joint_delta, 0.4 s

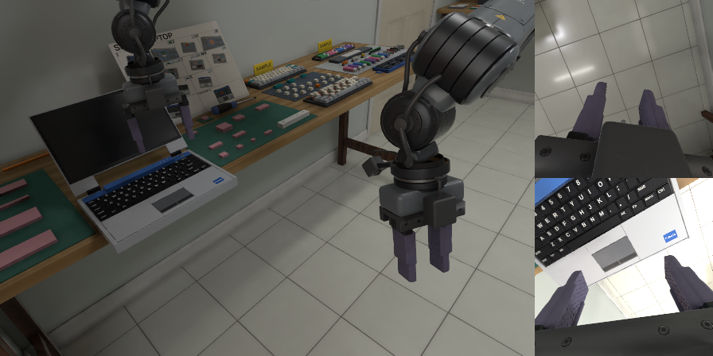R joints 99 20 -121 68 -64 19 85, 609 -183 151, 2 4 -100, -83 56 1, 90. L joints 65 30 -66 53 -75 -39 149, 646 333 69, 21 22 -95, 72 -69 0, 41. Torso joints 455. Base. Camera 1020 337 446, -69 -47 -55, -51 86 -8

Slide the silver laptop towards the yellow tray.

R398302418252541577331503 L500500500501500500501500 B500500500
